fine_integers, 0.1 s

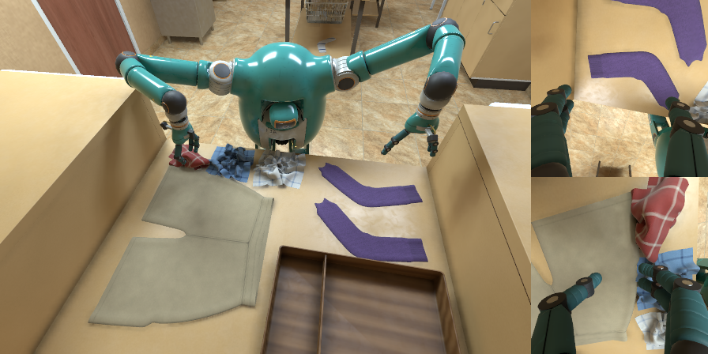R 315 -352 156, -2 -9 -100, -95 32 -1, 51, tips 0 -34 145, 12 34 146, -12 34 146. L 375 407 224, 0 0 -100, 0 -100 0, 126, tips 0 75 145, 12 -74 147, -12 -74 147. Base. Camera 1028 -7 878, -64 -6 -77, -3 100 -5
31493,-35245,15576,17886,-24973,916,5059,0,-3356,14500,1151,3412,14633,-1151,3413,14633,37479,40731,22409,31409,18,23,12610,0,7515,14544,1151,-7408,14653,-1152,-7408,14653,0,0,0

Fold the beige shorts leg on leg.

29839,-39774,14077,19032,-24037,946,4167,0,-2656,14400,1151,2813,14533,-1151,2813,14533,37501,40766,22378,31418,19,13,12610,0,7515,14544,1152,-7408,14653,-1152,-7408,14653,8,5,0
